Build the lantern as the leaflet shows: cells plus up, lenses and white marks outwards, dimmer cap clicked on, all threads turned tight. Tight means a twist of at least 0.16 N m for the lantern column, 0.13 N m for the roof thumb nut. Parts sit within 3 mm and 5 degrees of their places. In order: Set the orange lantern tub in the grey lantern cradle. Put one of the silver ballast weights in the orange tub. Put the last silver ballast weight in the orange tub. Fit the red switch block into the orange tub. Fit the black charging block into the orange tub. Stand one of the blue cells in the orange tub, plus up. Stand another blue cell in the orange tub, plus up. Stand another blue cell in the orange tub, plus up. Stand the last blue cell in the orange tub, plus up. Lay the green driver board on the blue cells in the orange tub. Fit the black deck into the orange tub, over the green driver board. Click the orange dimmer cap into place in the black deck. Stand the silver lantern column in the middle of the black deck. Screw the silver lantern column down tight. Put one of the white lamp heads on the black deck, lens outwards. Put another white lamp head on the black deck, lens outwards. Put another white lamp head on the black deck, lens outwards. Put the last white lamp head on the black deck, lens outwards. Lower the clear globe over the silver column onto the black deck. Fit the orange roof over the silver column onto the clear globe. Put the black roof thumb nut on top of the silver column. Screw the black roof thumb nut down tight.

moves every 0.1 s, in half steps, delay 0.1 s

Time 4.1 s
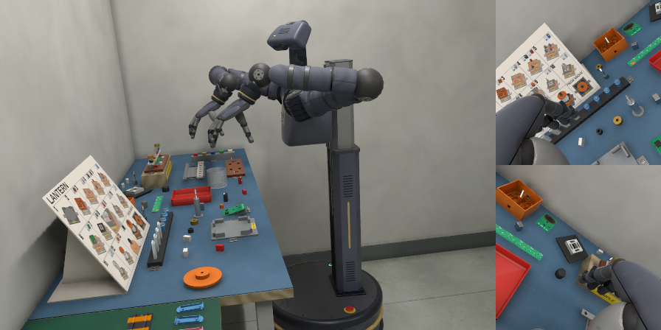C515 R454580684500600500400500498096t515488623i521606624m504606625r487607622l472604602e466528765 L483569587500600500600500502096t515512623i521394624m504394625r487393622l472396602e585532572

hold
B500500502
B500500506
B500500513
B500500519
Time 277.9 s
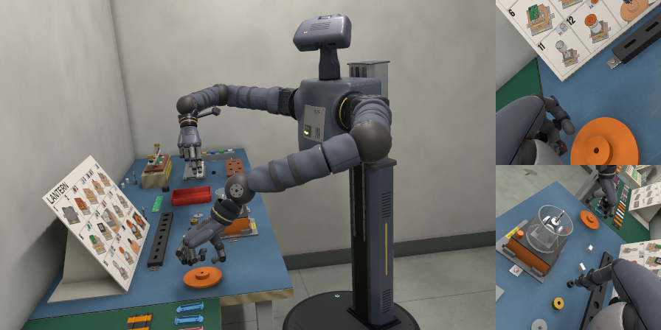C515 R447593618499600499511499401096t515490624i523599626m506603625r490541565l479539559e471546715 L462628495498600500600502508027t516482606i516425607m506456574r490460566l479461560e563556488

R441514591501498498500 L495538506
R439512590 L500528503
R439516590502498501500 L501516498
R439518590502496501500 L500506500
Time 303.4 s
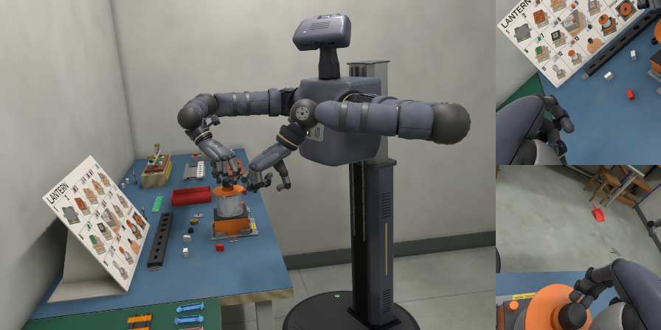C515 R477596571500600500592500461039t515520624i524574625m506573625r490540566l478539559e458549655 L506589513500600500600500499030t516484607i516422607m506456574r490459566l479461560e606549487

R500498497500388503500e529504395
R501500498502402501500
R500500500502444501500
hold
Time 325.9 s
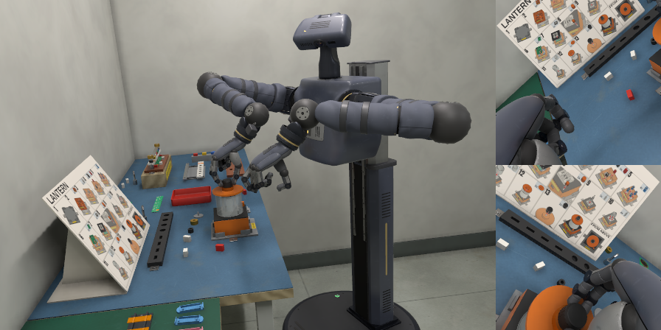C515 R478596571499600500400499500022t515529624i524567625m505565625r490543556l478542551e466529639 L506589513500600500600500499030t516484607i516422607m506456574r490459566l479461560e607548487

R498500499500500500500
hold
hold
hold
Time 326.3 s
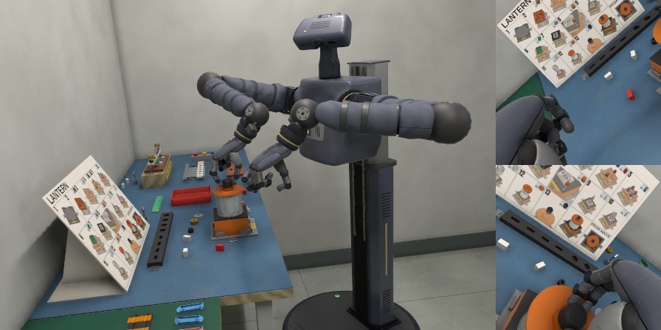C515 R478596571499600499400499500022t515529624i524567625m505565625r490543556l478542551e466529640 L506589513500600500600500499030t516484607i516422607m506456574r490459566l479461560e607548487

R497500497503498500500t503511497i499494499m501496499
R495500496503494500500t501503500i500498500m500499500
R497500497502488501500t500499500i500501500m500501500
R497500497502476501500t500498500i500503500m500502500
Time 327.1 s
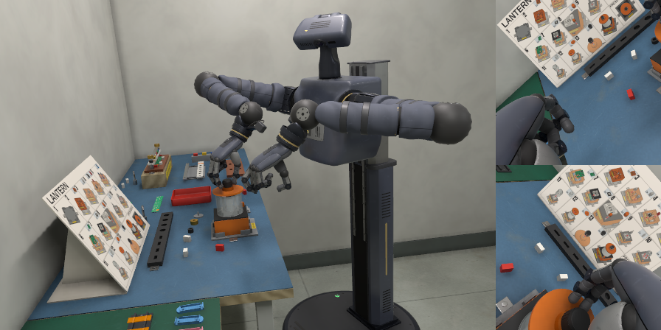C515 R477596570499600501419500441034t514523624i524573625m506571625r490543557l478542551e461529655 L506589513500600500600500499030t516484607i516422607m506456574r490459566l479461560e607548487

R497500503500400500500t501497500r500499504l500499504
R497500500500408500500t500499500m501501500r500498506l501499506e495504563
R498500499501416498500
R498498499500424500500r500498503l501499504
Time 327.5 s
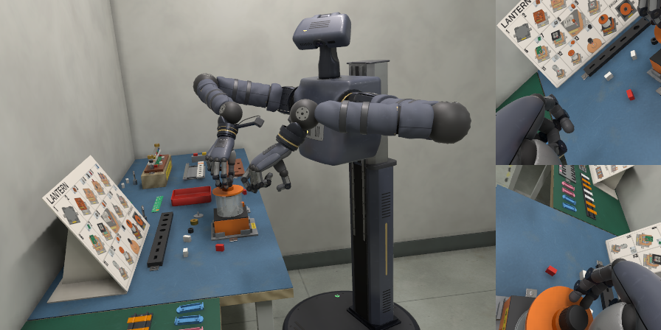C515 R477597571499600501476501403039t515520624i524573625m506574625r490541564l479539558e460531669 L506589513500600500600500499030t516484607i516422607m506456574r490459566l479461560e607548487

R497498500498428499500r500500502l500500502
R497498500500428497500l500500501e492536506
R497500500501428498500
R498500499500426500500e492546481
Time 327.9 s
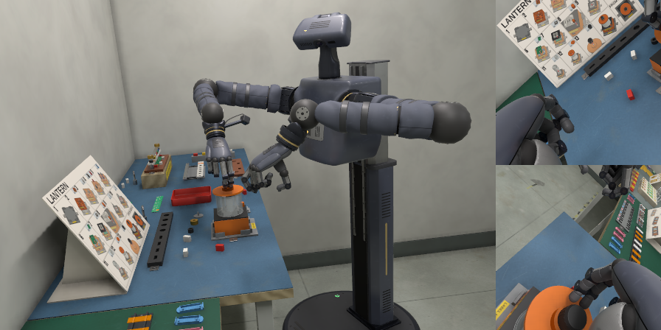C515 R477596571499600501530501404039t515520624i524573625m507574625r490540566l479539559e458538671 L506589513500600500600500499030t516484607i516422607m506456574r490459566l479461560e607548487

R498500499500420500500
R498500499500406500500
R501502498501394498500e505542419
R501500498503390500500
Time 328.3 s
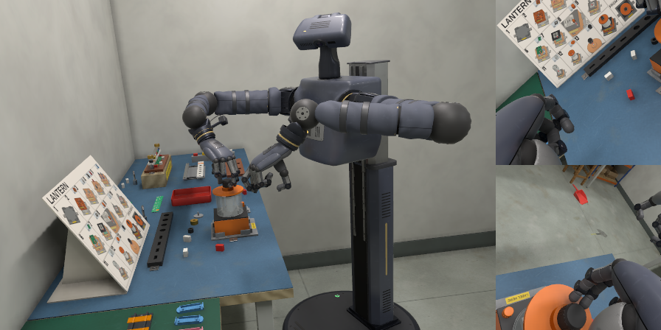C515 R477596571499600500583501445039t515520624i524573625m507574625r490540566l479539559e458549659 L506589513500600500600500499030t516484607i516422607m506456574r490459566l479461560e607548487

R500500497502390501500e522510397
R501500498502390501500
R500500500502406501500
R500500500502448501500
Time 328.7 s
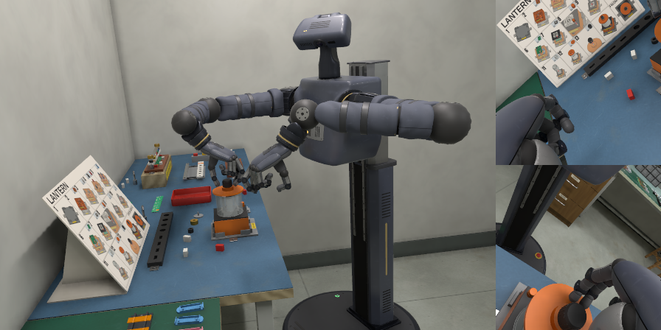C515 R477596570500600500599500512039t515520624i524573625m507574625r490540566l479539559e461550643 L506589513500600500600500499030t516484607i516422607m506456574r490459566l479461560e606548487

hold
hold
R499500502502500501500
hold
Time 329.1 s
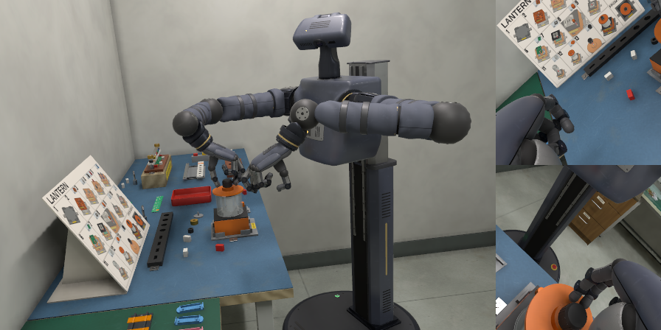C515 R477596570500600500597500526039t515520624i524573625m507574625r490540566l479539559e464551637 L506589513500600500600500499030t516484607i516422607m506456574r490459566l479461560e606548487

hold
Rt500506500i500493500m500494500
Rt500503500i500497500m500497500
Rt500506499i499497499m500497499r500500499l500500499
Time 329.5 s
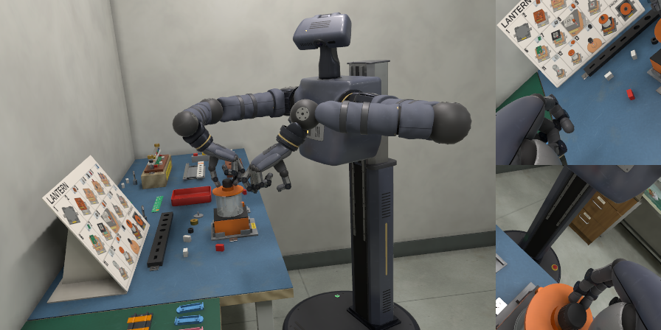C515 R477596570499600501597500526031t515523624i524570626m507570625r490540566l479539559e464551637 L506589513500600500600500499030t516484607i516422607m506456574r490459566l479461560e607548487

Rt501511498i499495499m500496499r500500497l500500497
Rt501517496i499492498m499493498l501500497
Rt501513497r500500497
Rt501512497i499491498m500494499r500500497l501501498
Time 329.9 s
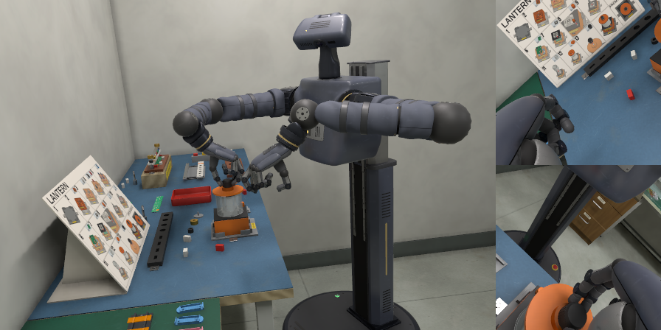C515 R477596570499600501597501526023t515530623i524568625m506567624r490540563l479539557e464551637 L506589513500600500600500499030t516484607i516422607m506456574r490459566l479461560e607548487

Rt501512497l500500498
R500500500500506500500i499490498r500500497l500500498e498492509
R499500502500520500500t501513496m500494498l500500498
R499502502499544502500r500500497l500501498
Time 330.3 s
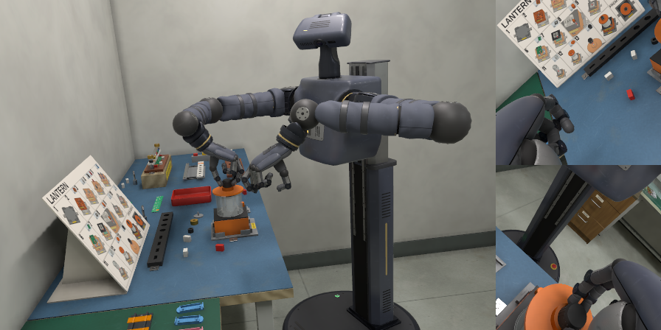C515 R477596570499600501598501519022t515530623i524568625m507566625r491540560l479540554e463550638 L506589513500600500600500499030t516484607i516422607m506456574r490459566l479461560e607547487

R499502502499576502500
R499502502497598500500e473496594
R499502502497606500500t502513496r499501499l500501498
R499500502498608499500e485476594
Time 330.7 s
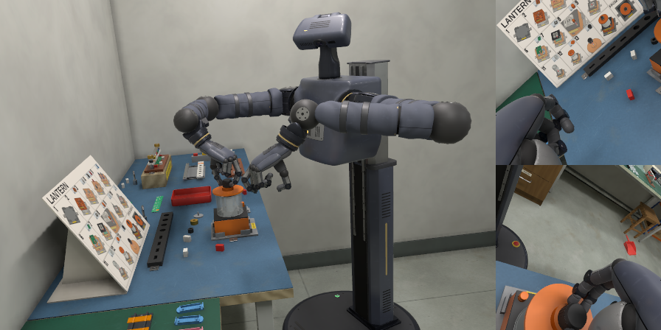C515 R477596571498600501593502464022t515529623i524567625m507566624r491540558l479541553e459550651 L506589513500600500600500499030t516484607i516422607m506456574r490459566l479461560e607548487

R500500500498608499500
R501500498497602500500t503514496r500501499e502436567
R503500500497586500500
R501500498497572500500e515426520
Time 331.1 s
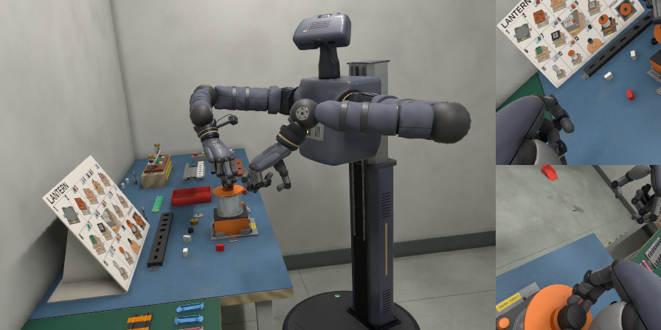C515 R477596571499600501536501407022t515529623i524567625m507565624r490542556l478541551e458537670 L506589513500600500600500499030t516484607i516422607m506456574r490459566l479461560e606548487

R501500498498568499500i498492498r500502499
R501500498498568499500
R503502500500566500500e510466488
R503502497500566500500e495512483
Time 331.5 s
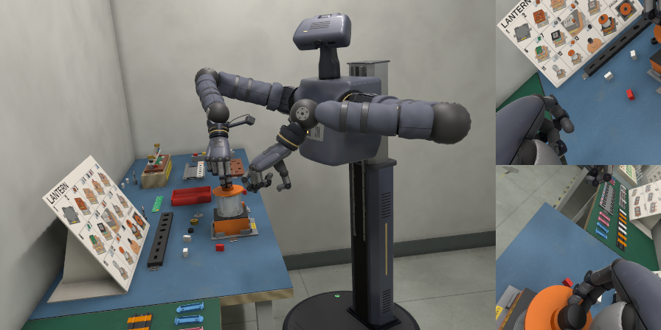C515 R477596571499600500487500401022t515529623i523567625m507565624r490543556l478541551e462525670 L506589513500600500600500499030t516484607i516422607m506456574r490459566l479461560e606548487

R503502497500578500500e486550470
R501502496500594500500e490546446
R501500496499604502500
R501500496500610503500
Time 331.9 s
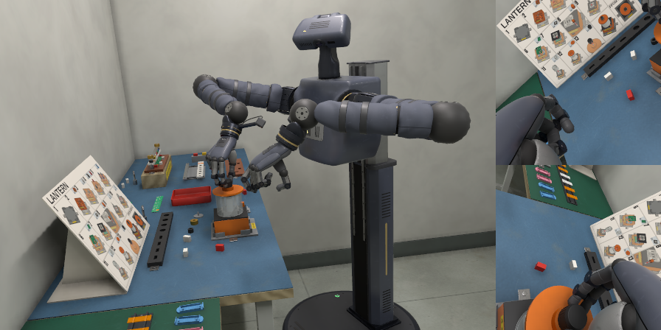C515 R477596571500600500429500430022t514528623i523567625m506565624r490543556l478541551e460532660 L506589513500600500600500499030t516484607i516422607m506456574r490459566l479461560e606548487

R499500494502610501500e526490392
R499502494502610501500e536484393
R500502497502582501500
R500500500502540501500
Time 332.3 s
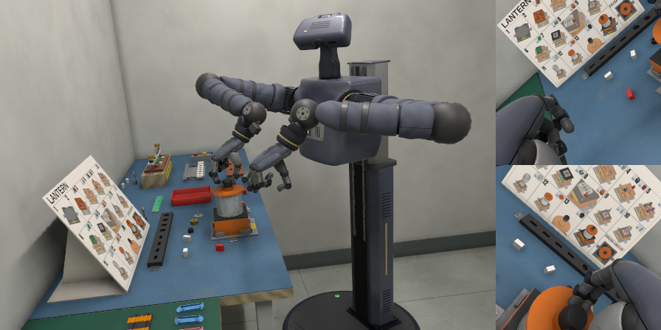C515 R478596570499600499400499496022t514528623i523566625m506565624r490543556l478541551e466529641 L507589513500600500600500499030t516484607i516422607m506456574r490459566l479461560e606548487

hold
Rt505515496m499496499
hold
Ri499493498
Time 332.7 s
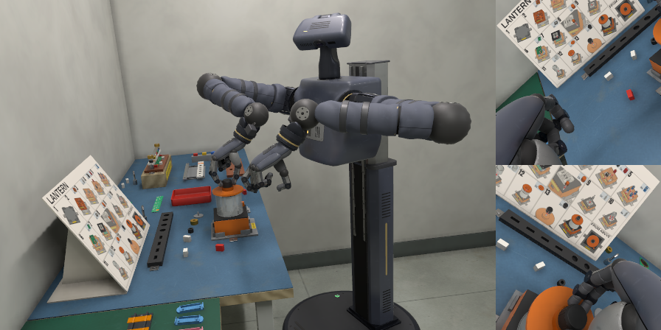C515 R478596571499600499400499500022t515528623i523567625m506565624r490543556l478541551e466529640 L506589513500600500600500499030t516484607i516422607m506456574r490459566l479461560e606548487

R500502497502498501500t502507498i500497499m500498499
R498500499502496501500t499500500i501500500m501500500
R498500499503490500500t499498500i500501500m501502500
R498500499501484498500t500497500i500503500m500503500e498496509
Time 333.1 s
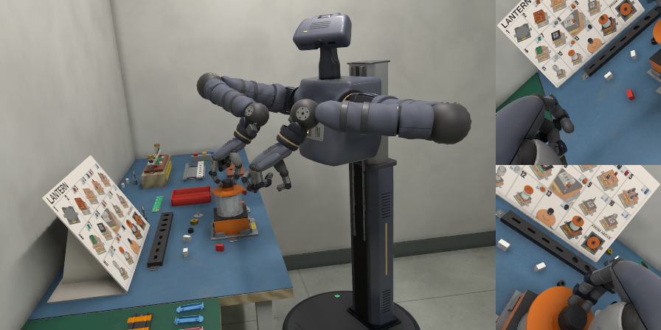C515 R477596571499600500400499497025t514526624i524567625m506566625r490543556l478541551e466529640 L506589513500600500600500499030t516484607i516422607m506456574r490459566l479461560e606548487

R498500499501456498500t501497500i499505500m500504500
R500500500501420498500t501496500i500505500m500505500r500498502l500499501e477498569
R499502504501398498500t501496500m500505500r500499504l500499503
R499500504500390500500r500498507l501498506e476512602
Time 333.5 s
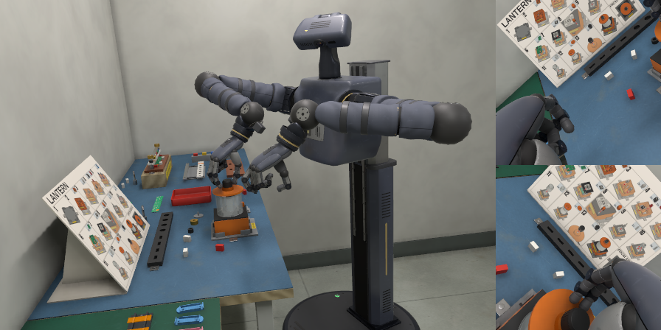C515 R477596570500600501415500448035t515522624i523573625m506572625r490542558l478541552e462529653 L506589513500600500600500499030t516484607i516422607m506456574r490459566l479461560e607548487

R499500504500396500500t500498501m500501501
R499498502500406500500r500500504l500500503e492508573
R500500500501414498500r500500502l500500503
R500498500500420500500r500500502l500500502e497508536
